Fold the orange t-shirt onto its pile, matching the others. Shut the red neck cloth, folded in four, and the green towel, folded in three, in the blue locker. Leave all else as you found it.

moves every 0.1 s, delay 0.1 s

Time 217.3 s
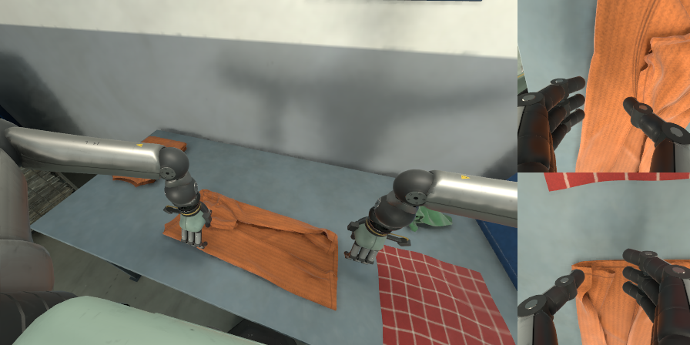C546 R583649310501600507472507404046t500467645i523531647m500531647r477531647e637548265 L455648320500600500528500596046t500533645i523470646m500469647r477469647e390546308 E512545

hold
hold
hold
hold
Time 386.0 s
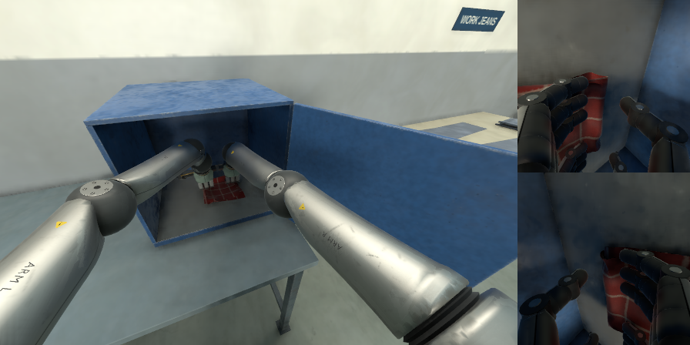C536 R468631429477577560527564428039t500471645i523527646m500527646r477528647e521564318 L440631417477577560472436572039t500529645i523473647m500473646r477473647e435560303 E488535

R505494493e516490508 L500494495
R505492492501500500500e520488509 L500492494501500500500
R505489491502499500500e523487510 L500490492502500500500
R505489489502499501500 L500491490502500501500
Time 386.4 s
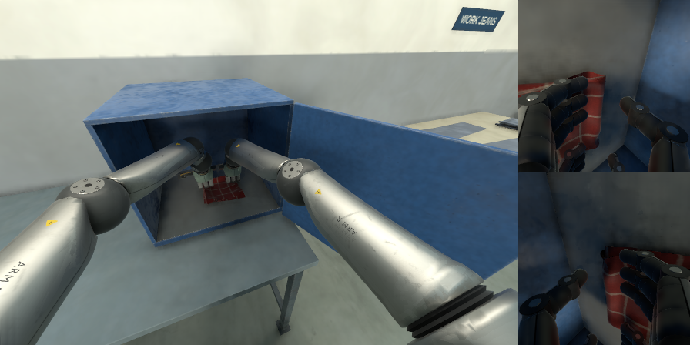C536 R469627427477575562527566430039t500471645i523527646m500527646r477528647e531556323 L440627415476575561473434570039t500529645i523473647m500473646r477473647e430557302 E488535

R505491488502500501500 L500491490502500501500
R505496486502500501500 L502496488502500501500
R504496487502500501500 L502496488502500501500
R504497487 L502497486502500500500
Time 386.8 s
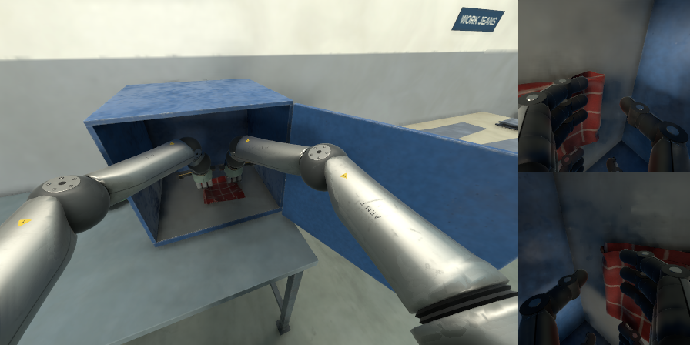C536 R471626423476573564526568432039t500471645i523527646m500527646r477528647e543552326 L440626412475573563474432568039t500529645i523473647m500473646r477473647e423556301 E488535

R503497487501500501500 L502497486502500500500
R504497486502500501500 L502497486
R504498486 L504498487501500501500
R503498487501500500500 L504498487502500501500
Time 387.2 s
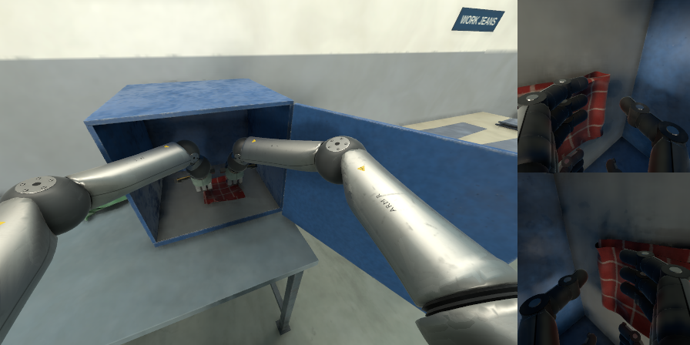C536 R472625417475571566526570434039t500471645i523527646m500527646r477528647e549549327 L441625406475571565475430567039t500529645i523473647m500473646r477473647e417555299 E488535

R503498487502500500500 L503498487
R502499487 L503498487501500500500
R502499489501500501500 L503499489501500500500
R501499491 L503500491
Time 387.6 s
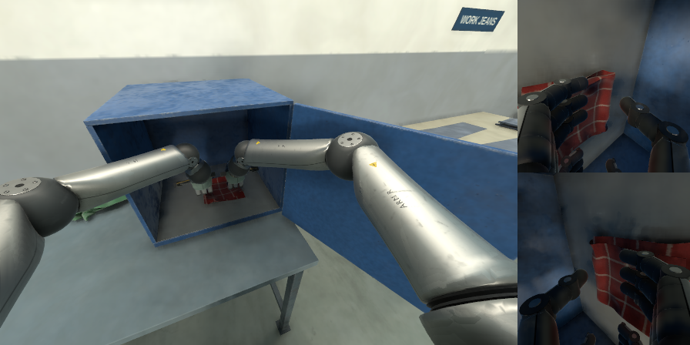C536 R473625412475570567525572435039t500471645i523527646m500527646r477528647e554548327 L442625401474570567475428565039t500529645i523473647m500473646r477473647e413555297 E488535

R502499494 L502500493
R501499496 L501499495
R501499497 L501499497501500501500
hold
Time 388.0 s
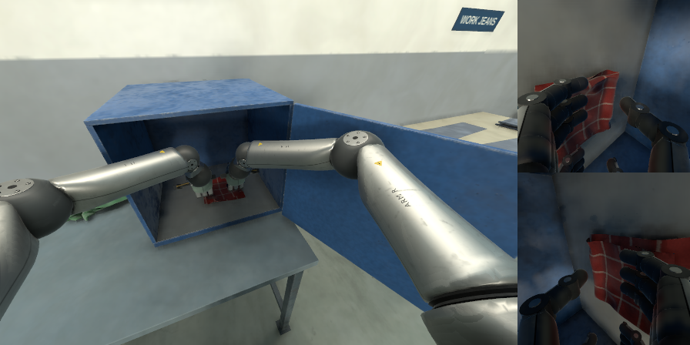C536 R473625410474569567525572435039t500471645i523527646m500527646r477528647e555547327 L443625399474570567475428565039t500529645i523473647m500473646r477473647e412555297 E488535

L501499499500500500500
hold
hold
hold
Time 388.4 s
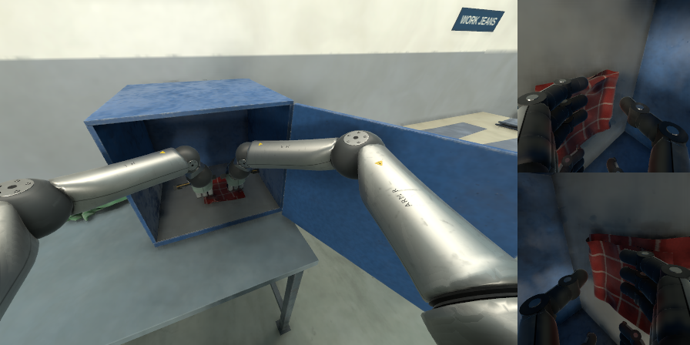C536 R474625410474569567525572435039t500471645i523527646m500527646r477528647e555547327 L443625399474569567475428565039t500529645i523473647m500473646r477473647e412555297 E488535

hold
hold
L501499500
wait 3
B497500500
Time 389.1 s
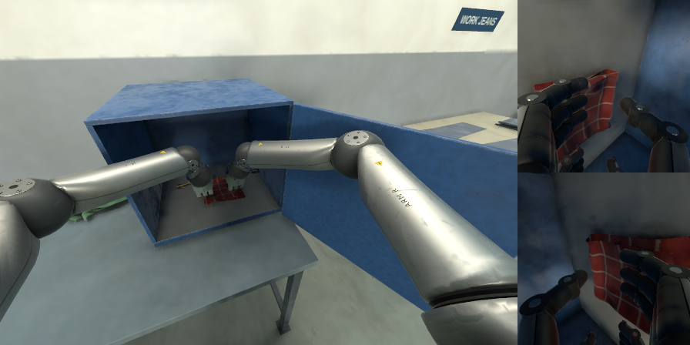C536 R474625410474569567525572435039t500471645i523527646m500527646r477528647e555547327 L443625399474569567475428565039t500529645i523473647m500473646r477473647e412555297 E488535

B488500500
B475501500
B463502500
B452502500
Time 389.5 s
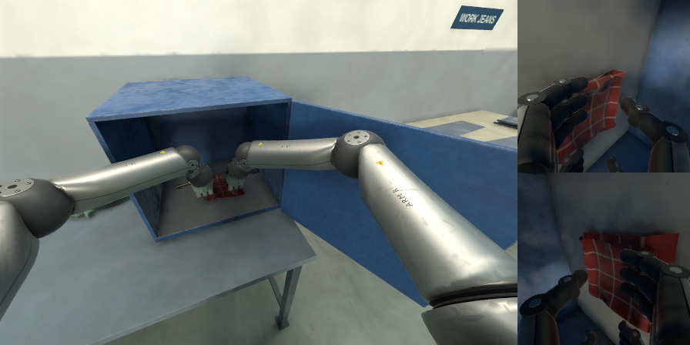C536 R474625409474570567525572435039t500471645i523527646m500527646r477528647e556547326 L443625398474569567475428565039t500529645i523473647m500473646r477473647e412555295 E488535

R500497497501500500500 B444502500
B439502500
B437502500
B437502501
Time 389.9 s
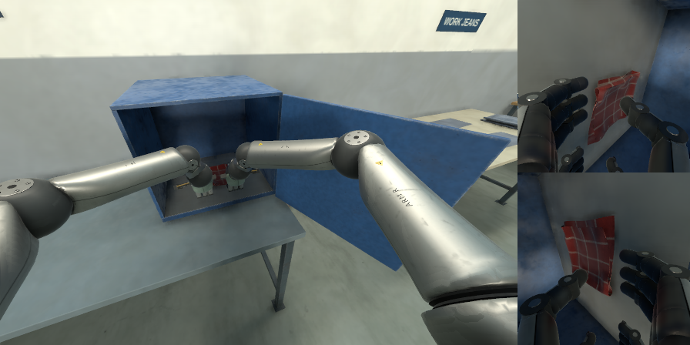C536 R473625410474569567525572436039t500471645i523527646m500527646r477528647e554547331 L443625399474569567475428565039t500529645i523473647m500473646r477473647e412555301 E488535

B442503501
B447503500
B456502500
B467501500
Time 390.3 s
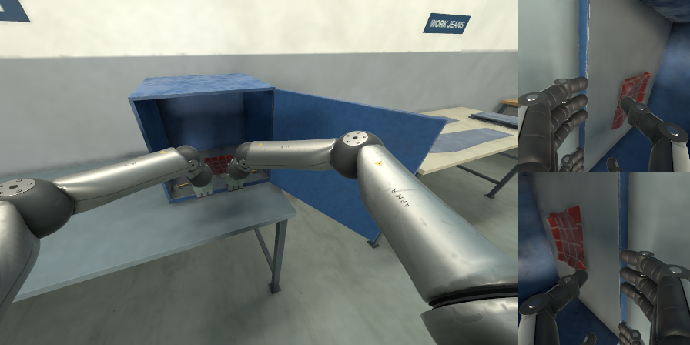C536 R473624411474569568525572436039t500471645i523527646m500527646r477528647e555548329 L443624400474569568475428564039t500529645i523473647m500473646r477473647e412555299 E488535

B479500500
B492500500
hold
hold
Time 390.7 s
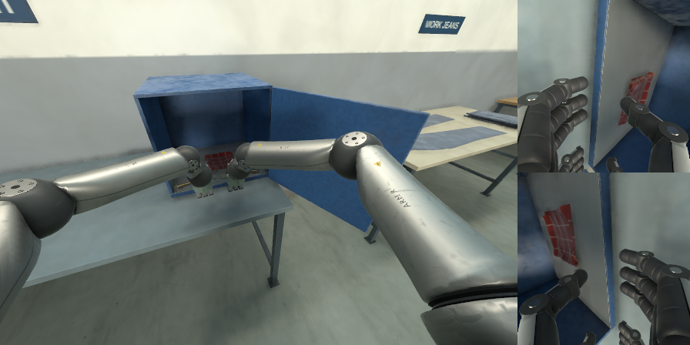C536 R473625410474569567525572435039t500471645i523527646m500527646r477528647e554548327 L443625400474569567475428565039t500529645i523473647m500473646r477473647e413555297 E488535

hold
hold
hold
hold
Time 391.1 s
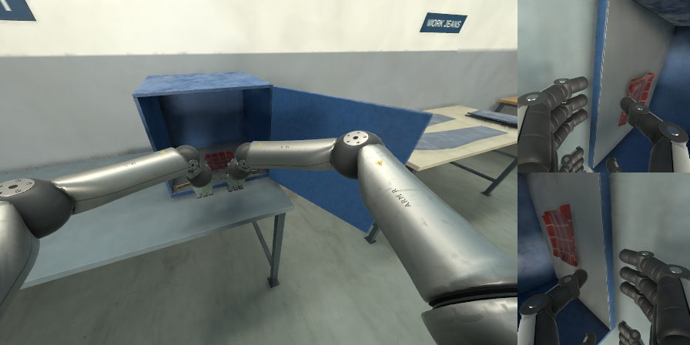C536 R473625410474569567525572436039t500471645i523527646m500527646r477528647e555547328 L443625399474569567475428565039t500529645i523473647m500473646r477473647e412555297 E488535

hold
hold
hold
R504498493499500500500 L499498492499500500500
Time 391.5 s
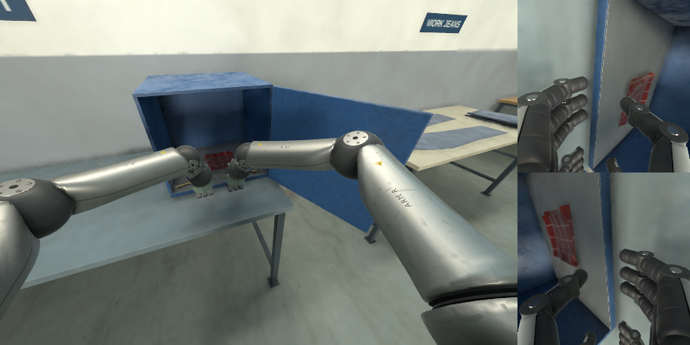C536 R473625410474569567525572435039t500471645i523527646m500527646r477528647e555547327 L443625399474569567475428565039t500529645i523473647m500473646r477473647e412555297 E488535

R509498486497501499500 L496498484497501499500
R514498479496501499500 L494498476496501498500
R517497473494502498500 L492498469494501498500
R522497467492502498500 L491498462492502498500
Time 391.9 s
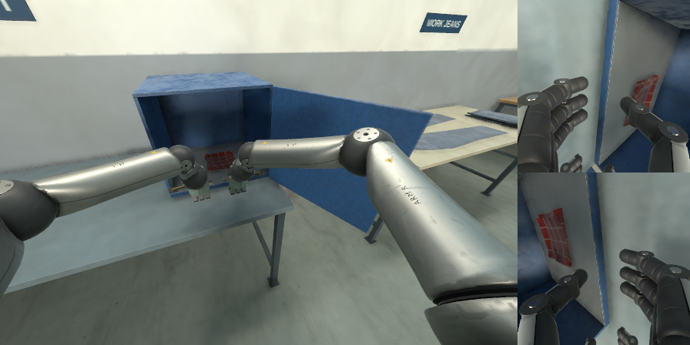C536 R479625402477574563525568431039t500471645i523527646m500527646r477528647e561545327 L441625390476574563475432569039t500529645i523473647m500473646r477473647e405554294 E488535

R524498463491502498500 L489498458491502498500
R525498463491502497500 L489498456491502498500
R526499462491502497500e517489496 L489498455491502497500e476487483
R525499462491502497500 L489498457491502497500e481476483
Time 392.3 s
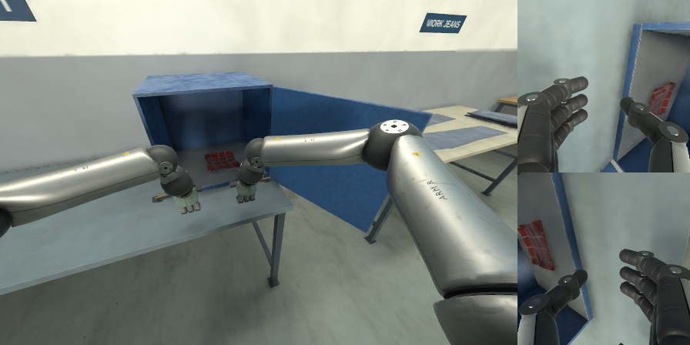C536 R491624384482583553525556421039t500471645i523527646m500527646r477528647e571540326 L436624369482583553475444579039t500529645i523473647m500473646r477473647e394550287 E488535

R526498461490503497500 L488498456490503498500e482473481
R526498461490503497500 L489499455490503498500e483476480
R526499462490502497500 L489499455490502497500e483481479
R526498462490502497500 L489499455490502497500e483483478
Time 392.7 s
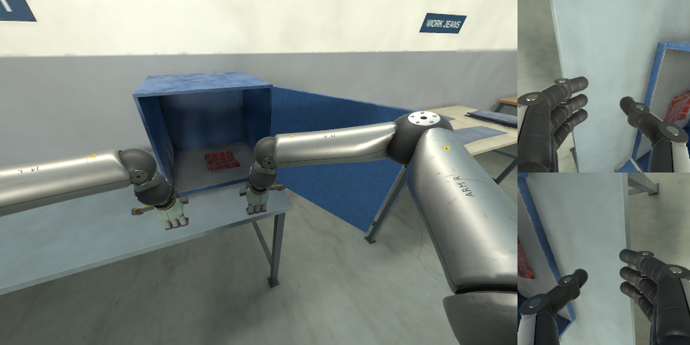C536 R502624367487590542524544413038t500471645i523527646m500527646r477528647e580536324 L431624350487590542476456587039t500529645i523473647m500473646r477473647e386540277 E488535

R525498462491502497500 L489499457490502497500e483488478
R525499461490502497500 L488498456490502497500e483491477
R525499461490503497500 L488498456490502498500e485487476
R525498462491503497500e514488491 L489499456491502498500e486490476
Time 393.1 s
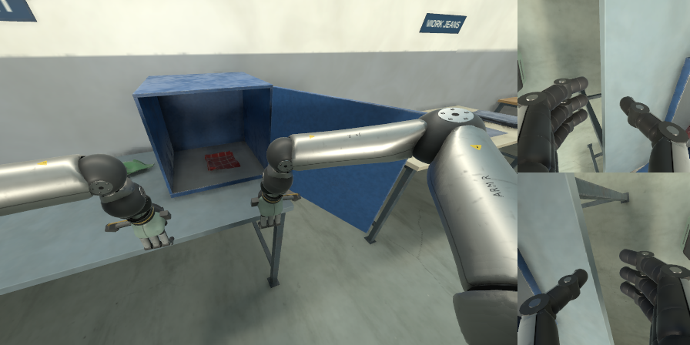C536 R514624350492595529522530407038t500471645i523527646m500527646r477528647e588534321 L426624331492595529477469592039t500529645i523473647m500473646r477473647e378534267 E488535

R525499463491502497500e514485490 L490499457491502497500e485497476
R521498468492502498500e511483490 L490499463492502498500e488498479
R517499474493501498500e508486491 L492499470493502499500e493492484
R513499481495501498500 L495499479495501499500e496492488
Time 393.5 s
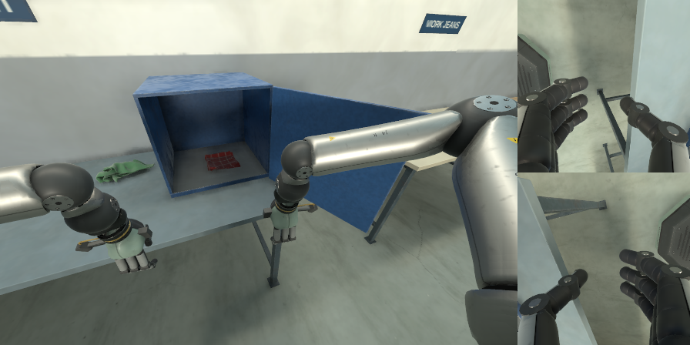C536 R522623338496598520521520404038t500471645i523527646m500527646r477528647e594527317 L422623316496598520479480596039t500529645i523473647m500473646r477473647e373532257 E488535

R508500488496501499500 L497499487496501499500e497498493
R504500494 L499499493
hold
R501499499
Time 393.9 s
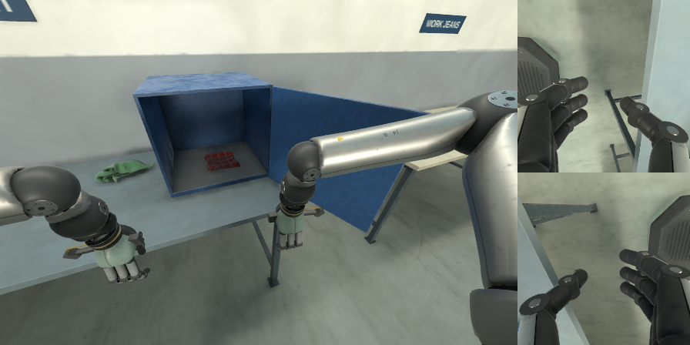C536 R524623336496598517521517404038t500471645i523527646m500527646r477528647e595527316 L421623314497598517479483596039t500529645i523473647m500473646r477473647e372531254 E488535

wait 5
R501499499
hold
hold
hold
R501495499e499496501 L500495499e500497501
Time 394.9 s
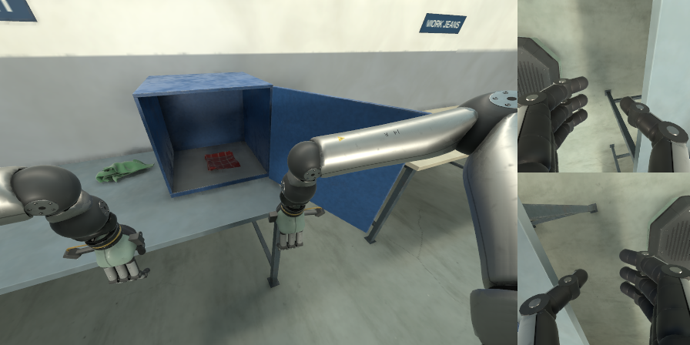C536 R524623336496598517521517404038t500471645i523527646m500527646r477528647e595527316 L421623314496599517480483596039t500529645i523473647m500473646r477473647e372531254 E488535

R501488499e499489501 L500488499e500489501
R500481499e499482501 L501481499e500482501
R500476499e499479500 L501475499e501478501
R501474499e500478499 L501474499e501478500
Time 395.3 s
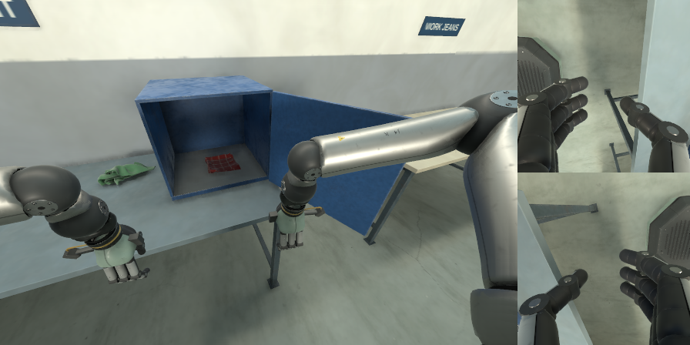C536 R524622336496598517521517404038t500471645i523527646m500527646r477528647e595527315 L421622314496598517479483596039t500529645i523473647m500473646r477473647e372532254 E488535

R501478499e500481500 L501478499e501480500
R500480500e499482501 L500479499e500481501
R500479500e499481501 L500479499e500480501
R501480499e499481501 L501480499e500481502
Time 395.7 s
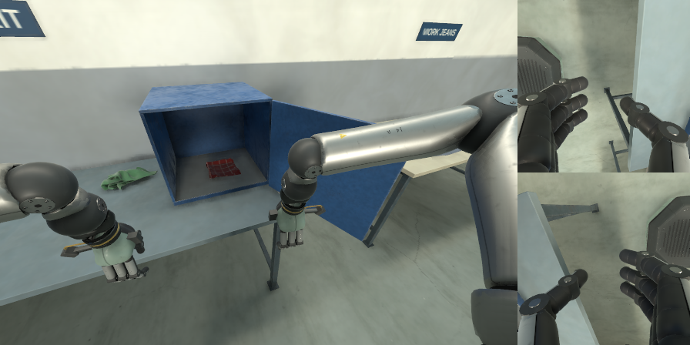C536 R524621336496598517521517404038t500471645i523527646m500527646r477528647e595526315 L421621313496599517479483596039t500529645i523473647m500473646r477473647e372531254 E488535

R501480498e499480501 L501479499e501480502
R501481498e499481501 L500480499e501480502
R500481499e499481501 L500482499e501481502
R500487499e498485502 L501487499e500485503
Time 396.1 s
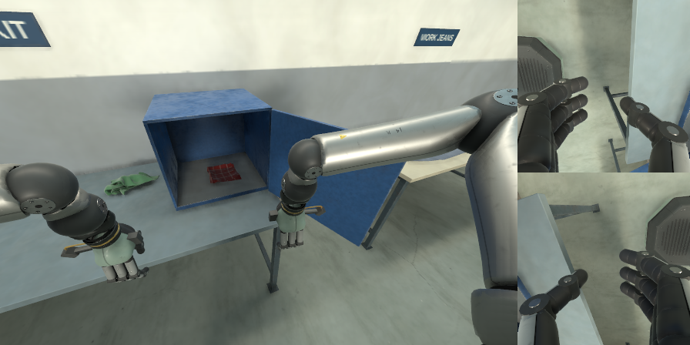C536 R524622336496598517521517404038t500471645i523527646m500527646r477528647e595526315 L421622314496599517479483596039t500529645i523473647m500473646r477473647e372531254 E488535

Le501491503
hold
hold
hold
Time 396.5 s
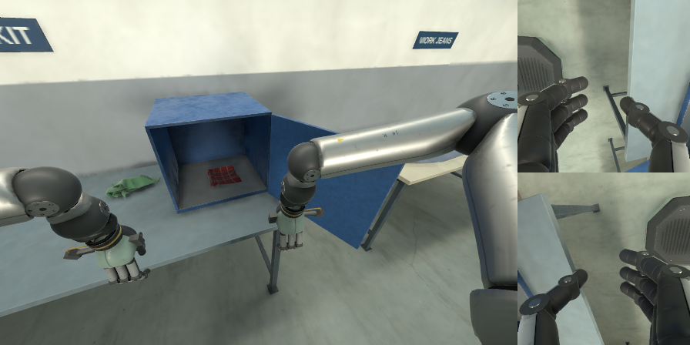C536 R524624336496599517521517404038t500471645i523527646m500527646r477528647e595527315 L421624313496599517479483596039t500529645i523473647m500473646r477473647e372531254 E488535

R501498499
hold
B501503499
B502507498
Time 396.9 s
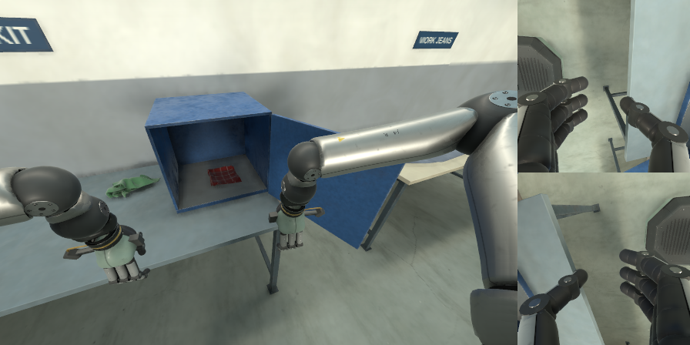C536 R524623336496598517521517404038t500471645i523527646m500527646r477528647e595527316 L421623313496598517480483596039t500529645i523473647m500473646r477473647e371531254 E488535

B504512497
B506517496
B508523495
B510527494
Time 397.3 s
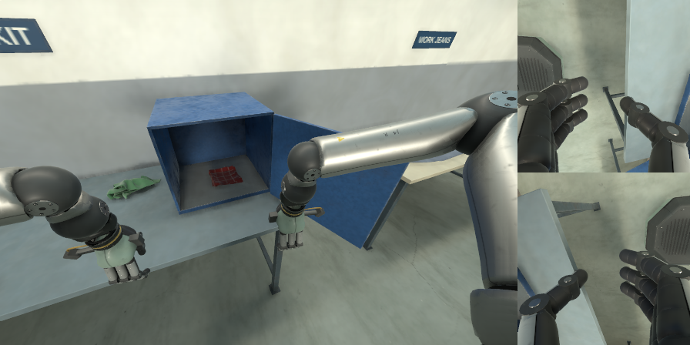C536 R524624336496598517521517404038t500471645i523527646m500527646r477528647e594527316 L421623314496598517480483596039t500529645i523473647m500473646r477473647e371531255 E488535

B511531493
B512535491
B514540490
B515543490
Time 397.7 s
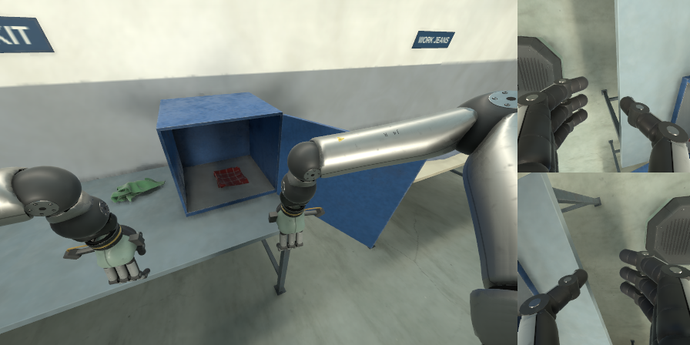C536 R524623336496598517521517404038t500471645i523527646m500527646r477528647e597527316 L421623314496598517480483596039t500529645i523473647m500473646r477473647e374531254 E488535

B516548489
B518552487
B519553487
B520556487
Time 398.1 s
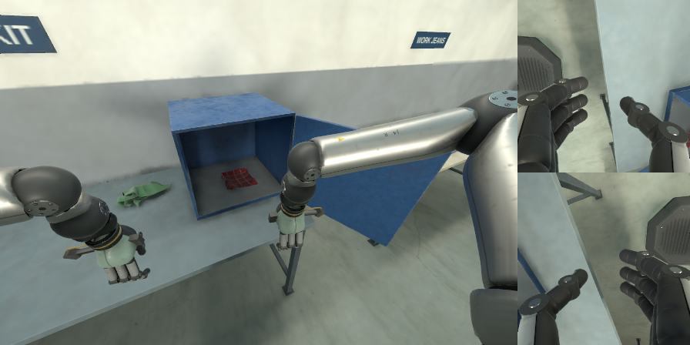C536 R524623336496598517521517404038t500471645i523527646m500527646r477528647e595527316 L421623314496598517479483596039t500529645i523473647m500473646r477473647e372531255 E488535

B521559486
B523563485
B523564484
B524567484
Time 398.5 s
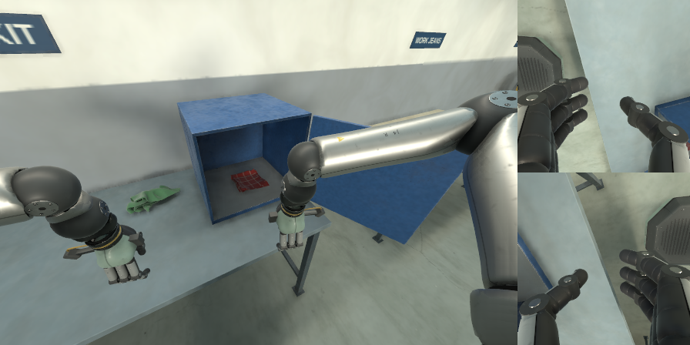C536 R524623336496598517521517404038t500471645i523527646m500527646r477528647e598527316 L421623314496599517480483596039t500529645i523473647m500473646r477473647e375531253 E488535

B524568484
B524569484
B524569483
B525570483
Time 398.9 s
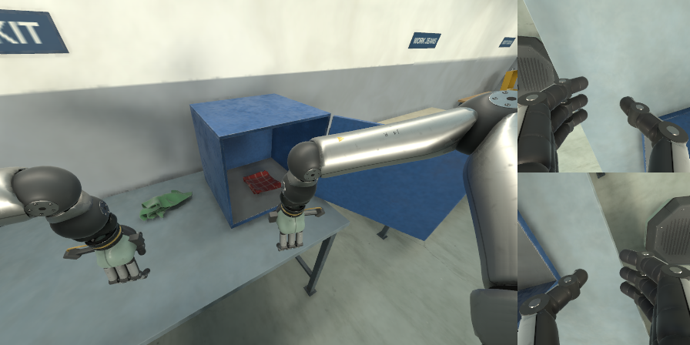C536 R524623336496598517521517404038t500471645i523527646m500527646r477528647e595527316 L421623314496599517479483596039t500529645i523473647m500473646r477473647e372531254 E488535

B525570483
B525569483
B525570483
B525568483
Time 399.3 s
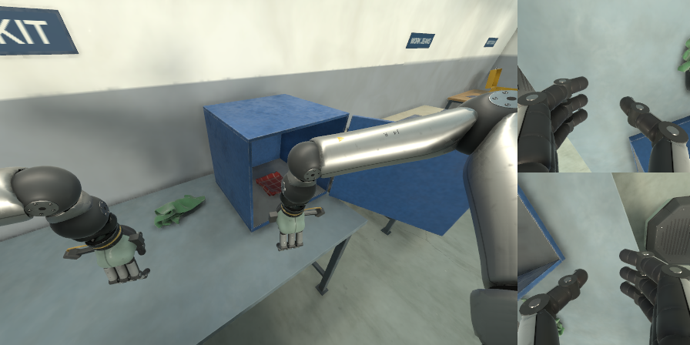C536 R524623336496598517521517404038t500471645i523527646m500527646r477528647e595527316 L421623314496599517480483596039t500529645i523473647m500473646r477473647e372531254 E488535

B524566484
B523565485
B522563485
B521560485
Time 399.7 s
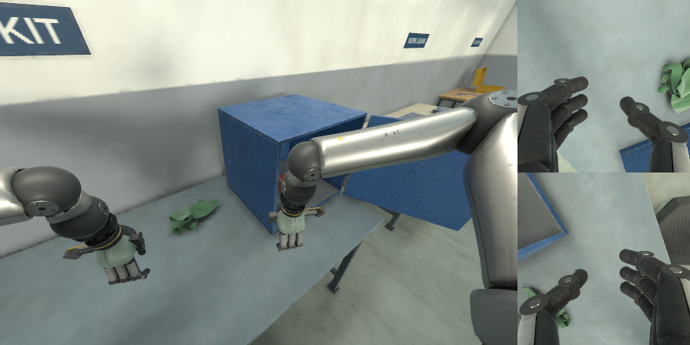C536 R524623336496598517521517404038t500471645i523527646m500527646r477528647e596527315 L421623313497599517479483596039t500529645i523473647m500473646r477473647e372531254 E488535

B521558486
B519555487
B518552488
B517550488
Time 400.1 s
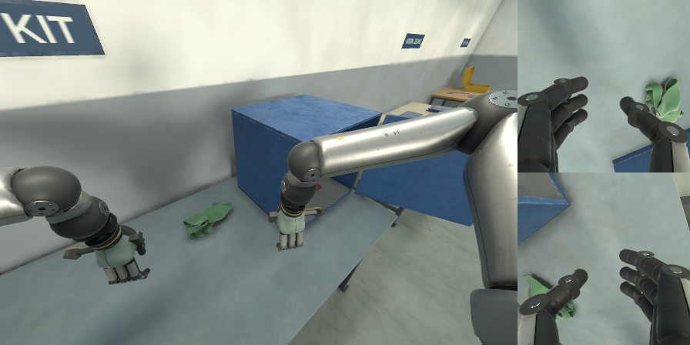C536 R524623336496598517521517404038t500471645i523527646m500527646r477528647e598527315 L421623313497599517479483596039t500529645i523473647m500473646r477473647e375531253 E488535

B516546489
B515541490
B513537491
B512533492
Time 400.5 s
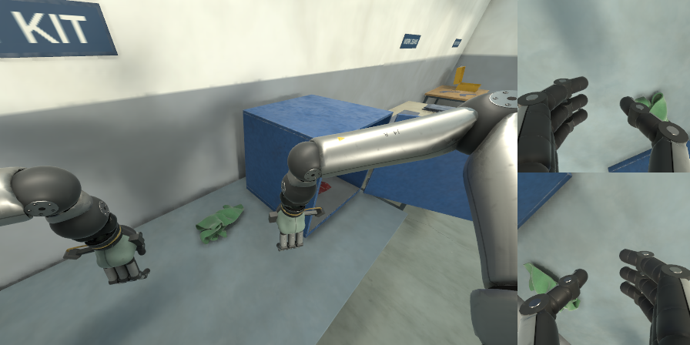C536 R524623336497599517521517404038t500471645i523527646m500527646r477528647e597527315 L422624313497599517479483596039t500529645i523473647m500473646r477473647e374531254 E488535

B510529493
B509525494
B507520495
B505514496
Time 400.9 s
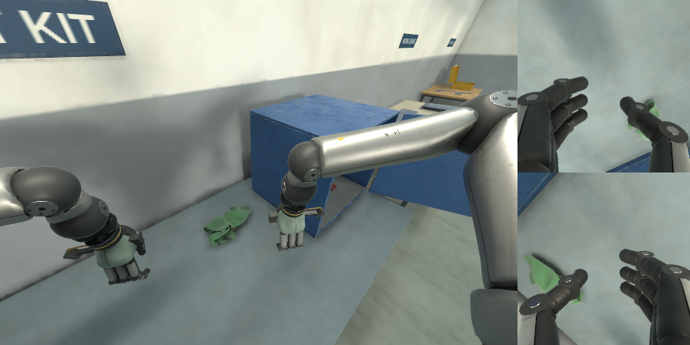C536 R524623336497598517521517404038t500471645i523527646m500527646r477528647e596527315 L422623313497599517479483596039t500529645i523473647m500473646r477473647e372531254 E488535

B503510498
hold
hold
hold
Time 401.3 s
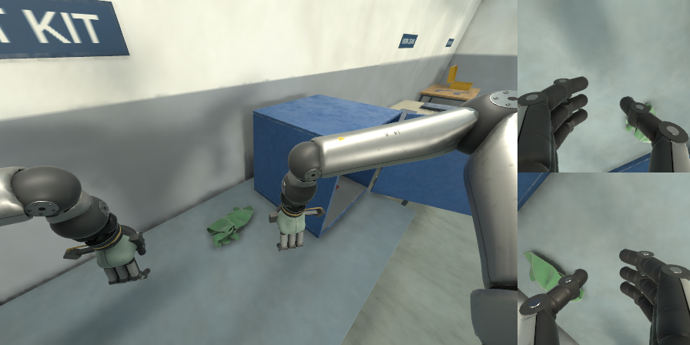C536 R524623336496598517521517404038t500471645i523527646m500527646r477528647e595527315 L421623313496599517480483596039t500529645i523473647m500473646r477473647e372531254 E488535

hold
hold
hold
hold
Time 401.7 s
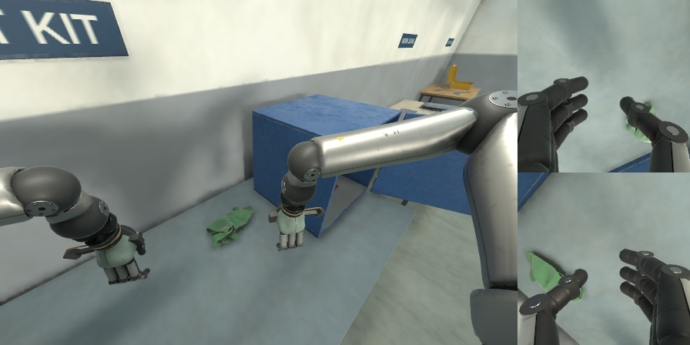C536 R524623336496598517521517404038t500471645i523527646m500527646r477528647e595527315 L421623313496599517479483596039t500529645i523473647m500473646r477473647e372531254 E488535

hold
hold
E508509
E527529
E545548
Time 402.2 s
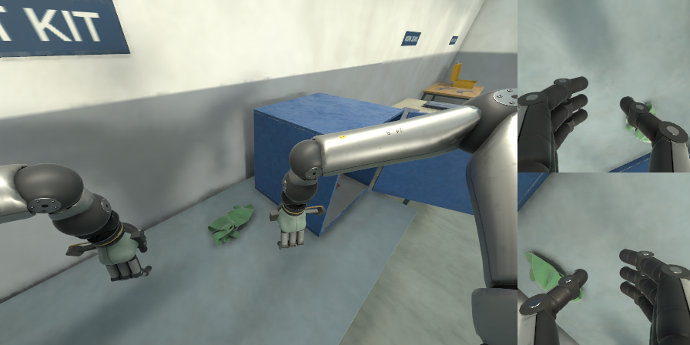C538 R528622335497598517517517403038t500471645i523527646m500527646r477528647e598526313 L424622317497599517483483597039t500529645i523473647m500473646r477473647e373530259 E490537

E549553
E535538
hold
hold
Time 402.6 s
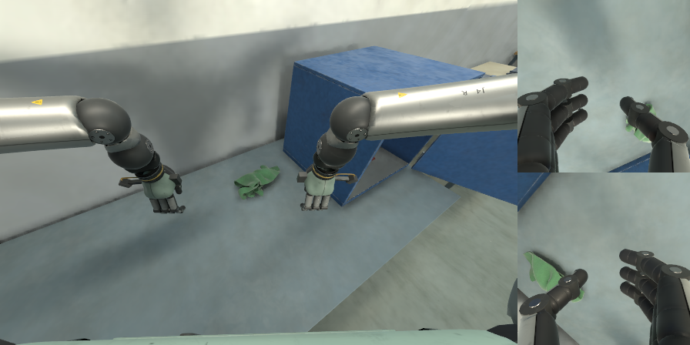C548 R546618331500598517501517402038t500471645i523527646m500527646r477528647e612522297 L441618331500599517500483599039t500529645i523473647m500473646r477473647e380526283 E500548

hold
hold
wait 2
L507501498502500500500t500498500i500502500m500502500r500503500
L515503497504499500500i500501500m500501500r500502500
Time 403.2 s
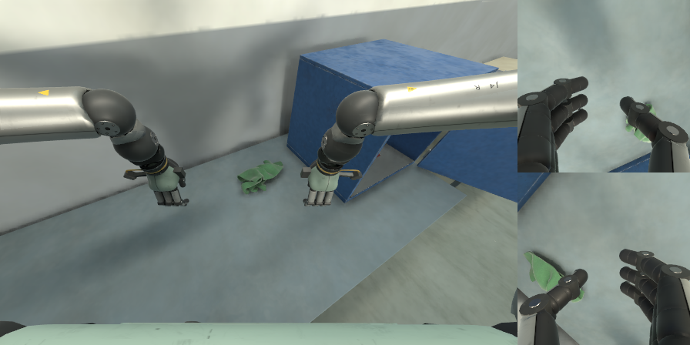C549 R546618331500598517500517402038t500471645i523527646m500527646r477528647e612522297 L442618331500598518500482598038t500529645i523473647m500473646r477473647e381526284 E500548

L525505497507498500500t500489497i500506499m500505499r500506498
L532507498510498500500t500498500i500502500m500502500r500502500
L538511499513498501500t500494498i500503499m500503499r500504499
L543514500514498501500t500502502i500500501m500500501r500499501e546497538
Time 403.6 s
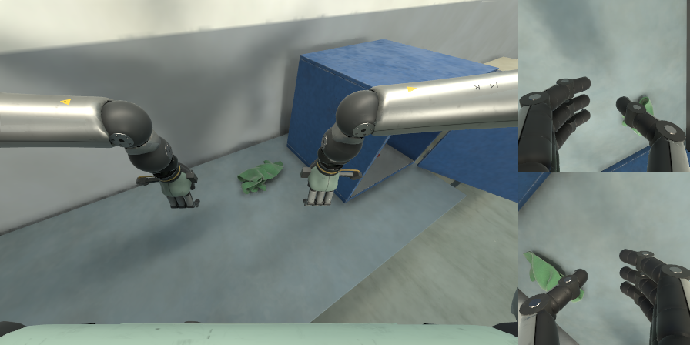C549 R546618331500598517500517402038t500471645i523527646m500527646r477528647e612522297 L453621331499596529498471596030t500524644i523476646m500476646r477477646e391525294 E500548

L544515503515497500500t500502501e556498539
L541516506515497500500e562505537
L540518508515497501500e573504534
L538518511515497501500e579502527
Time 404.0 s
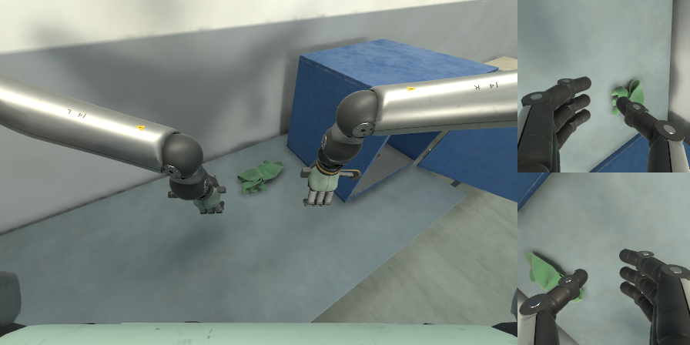C549 R546618331500598517500517402038t500471645i523527646m500527646r477528647e612521297 L473629334496585552494448585032t500525645i523476647m500476647r477476647e418525310 E500548

L537519514515498500500e581504518
L535520518513498500500e574509510
L532521521512498501500e564520506
L530522524511498501500
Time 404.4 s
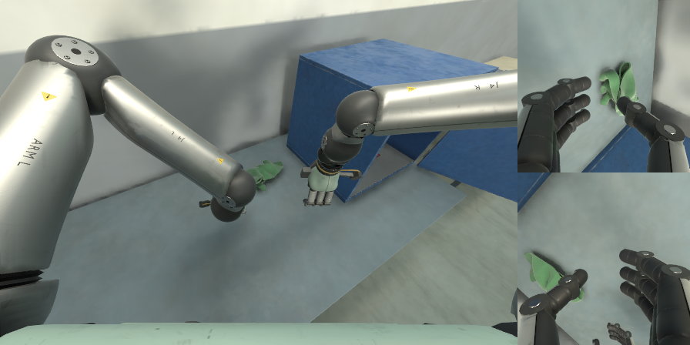C549 R546618331500598517500517402038t500471645i523527646m500527646r477528647e611522297 L487637342493574567493433574032t500525645i523476647m500476647r477476647e451530315 E500548

L526523527511498501500
L523523528510498501500
L518520524509498501500e521534500
L513516520507499501500
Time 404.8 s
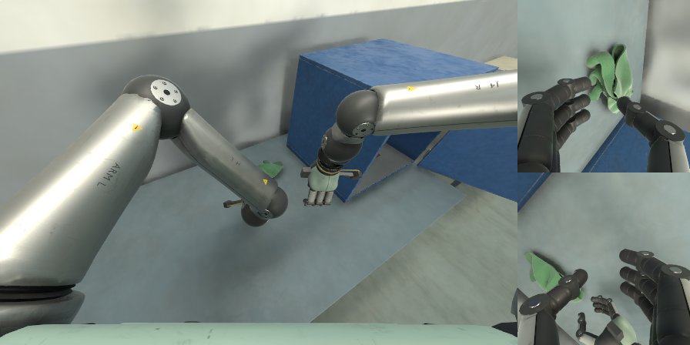C549 R546618331500598517500517402038t500471645i523527646m500527646r477528647e611521297 L499646354490563577492422562032t500525645i523476647m500476647r477476647e466544316 E500548

L508512515505499501500
L504507510503499500500e501515500
L500502505502500500500e497510503
L498500501
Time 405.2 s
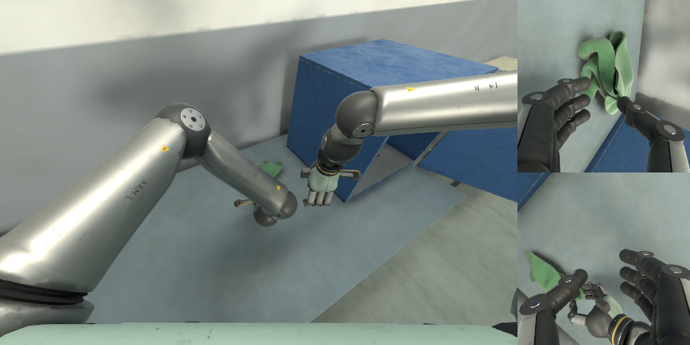C549 R546618331500598517500517402038t500471645i523527646m500527646r477528647e611522297 L503651360488558581492418557032t500525645i523476647m500476647r477476647e468551315 E500548

hold
hold
hold
hold
L498500499
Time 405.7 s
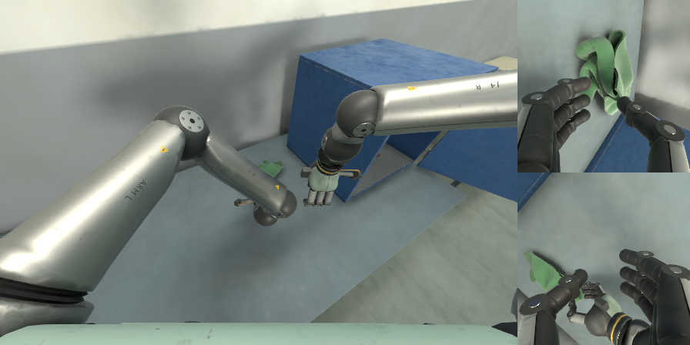C549 R546618331500598517500517402038t500471645i523527646m500527646r477528647e611521296 L502651360489557581493418557032t500525645i523476647m500476647r477476647e468551315 E500548

hold
hold
hold
L498499501
L498499503
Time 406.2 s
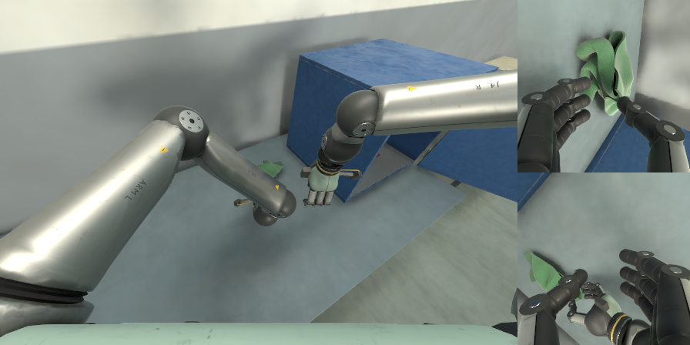C549 R546618331500598517500517402038t500471645i523527646m500527646r477528647e611521297 L502651361489557581493418557032t500525645i523476647m500476647r477476647e468551316 E500548

L498499506e492502501
L498498508e489504504
L498498510500500499500e487503503
L497497512e488500503
